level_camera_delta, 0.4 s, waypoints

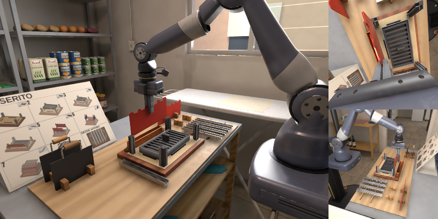R -61 251 759, 3 100 4, 81 0 -58, 3. Base. Camera 427, 0 31 95, 100 1 0

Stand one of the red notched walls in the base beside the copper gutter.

R502525503495500503497 B500500500
